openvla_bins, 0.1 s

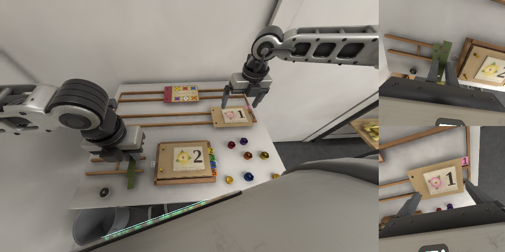R 189 -81 478, 0 57 82, 100 -5 3, 110. L -165 88 364, 0 58 82, 100 -4 4, 17. Base. Head -17 55. Camera 1206, 0 -57 -82

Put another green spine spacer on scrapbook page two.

128 128 128 128 128 128 255 137 127 128 128 128 128 22 128 128 128 128 128
